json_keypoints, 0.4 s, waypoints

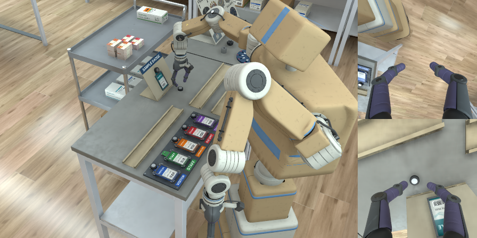R 283 -653 59, 0 1 -100, 82 57 0, 41, tips 0 -29 146, 0 29 146. L 324 332 226, 0 0 -100, 22 98 0, 53, tips 0 35 146, 0 -35 147. Base. Camera 492 925 1204, -9 -74 -66, -99 13 0
{"right": {"points": [283.3, -654.4, 179.5, 257.9, -670.9, 59.4, 308.5, -636.1, 59.6], "thumb": [0.0, -29.2, 146.2], "index": [0.0, 28.8, 146.5]}, "left": {"points": [324.0, 331.5, 346.0, 332.2, 367.4, 226.1, 316.3, 295.8, 226.0], "thumb": [0.0, 35.3, 145.9], "index": [0.0, -34.6, 146.7]}, "base": [0.0, 0.0, 0.000]}

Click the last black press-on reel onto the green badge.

{"right": {"points": [282.2, -670.3, 163.2, 256.2, -687.5, 43.2, 307.3, -652.9, 43.1], "thumb": [0.0, -29.4, 146.2], "index": [0.0, 28.6, 146.6]}, "left": {"points": [324.3, 331.7, 346.0, 332.3, 367.4, 226.0, 316.5, 295.9, 226.0], "thumb": [0.0, 35.3, 146.0], "index": [0.0, -35.3, 146.8]}, "base": [-0.1, 0.1, 0.000]}
